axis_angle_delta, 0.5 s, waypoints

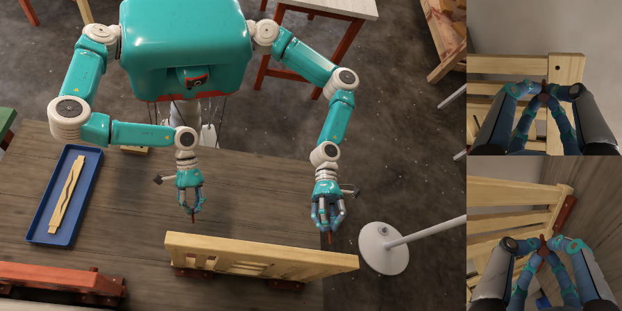R 584 -72 167, 79 -1 -61, -46 64 -61, 13, tips 0 -15 122, 13 0 123, 0 11 122, -12 0 122. L 738 267 279, 95 -30 -8, 26 66 70, 12, tips 0 12 123, 14 0 122, 0 -13 123, -11 0 123. Base. Camera 859 -134 1026, -44 23 -87, 23 96 14

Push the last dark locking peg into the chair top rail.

right position: 2.8 -1.8 5.8; rotation: -0.08 -0.90 -0.42 20.8; gripper: 0.0; thumb: 0.0 1.2 -0.6; index: -1.7 -0.4 -0.9; middle: -0.1 -1.0 -0.5; ring: 1.4 -0.4 -0.8
left position: 1.6 0.1 2.0; rotation: -0.23 -0.87 -0.43 4.7; gripper: 0.0; thumb: 0.1 -1.5 -0.9; index: -2.3 0.1 -1.5; middle: 0.4 2.2 -1.4; ring: 1.9 0.1 -1.2
base: 0.0 0.0 0.0
